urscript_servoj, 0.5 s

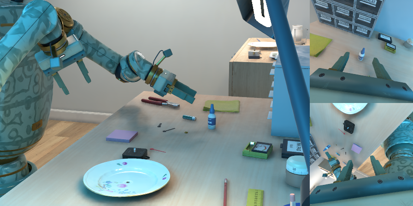R joints 71 55 -31 138 -117 112 90, 395 -158 213, 11 51 -85, -74 -53 -41, 53. L joints 59 34 -57 118 32 -106 -78, 623 177 105, 87 14 -48, 16 -99 0, 70. Torso joints 191. Camera 936 -1157 477, -30 91 -28, 95 30 -2
servoj([1.2377, 0.9574, -0.5475, 2.4171, -2.0378, 1.9585, 1.5684]) # right
rq_move(132) # right
servoj([1.0264, 0.5940, -0.9958, 2.0682, 0.5601, -1.8580, -1.3690]) # left
rq_move(93) # left
set_torso([0.191])

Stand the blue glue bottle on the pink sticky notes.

servoj([1.1851, 0.8470, -0.5825, 2.4075, -2.1042, 1.9339, 1.8002]) # right
rq_move(139) # right
servoj([1.0153, 0.6048, -1.0709, 1.9804, 0.3710, -1.7002, -1.3579]) # left
